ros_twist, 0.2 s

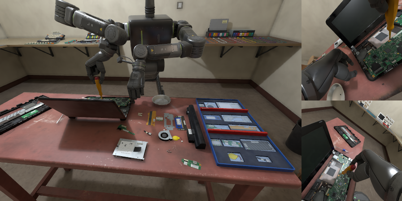R 487 -324 141, 9 -6 -99, -26 -96 4, 7, tips 15 31 124, 15 61 126, 7 45 63, -10 43 56, -22 41 51. L 521 -161 44, 0 0 -100, -94 34 0, 9, tips 15 -30 125, 15 -64 126, 6 -43 75, -10 -40 66, -21 -39 60. Base. Camera 1098 -164 399, -83 12 -54, 16 99 -2

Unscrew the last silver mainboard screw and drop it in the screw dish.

right_twist: {linear: {x: 0.004, y: -0.003, z: -0.002}, angular: {x: 0.00, y: 0.00, z: 0.54}}
right_gripper: {position: 0.000}
right_thumb: {thumb_x: 0.000, thumb_y: 0.000, thumb_z: 0.000}
right_index: {index_x: 0.000, index_y: 0.000, index_z: 0.000}
right_middle: {middle_x: 0.000, middle_y: 0.000, middle_z: 0.000}
right_ring: {ring_x: 0.000, ring_y: 0.000, ring_z: 0.000}
right_little: {little_x: 0.000, little_y: 0.000, little_z: 0.000}
left_twist: {linear: {x: 0.000, y: 0.000, z: 0.000}, angular: {x: 0.00, y: 0.00, z: 0.00}}
left_gripper: {position: 0.009}
left_thumb: {thumb_x: 0.000, thumb_y: 0.000, thumb_z: 0.000}
left_index: {index_x: 0.000, index_y: 0.000, index_z: 0.000}
left_middle: {middle_x: 0.000, middle_y: 0.000, middle_z: 0.000}
left_ring: {ring_x: 0.000, ring_y: 0.000, ring_z: 0.000}
left_little: {little_x: 0.000, little_y: 0.000, little_z: 0.000}
cmd_vel: {linear: {x: 0.000, y: 0.000}, angular: {z: 0.00}}
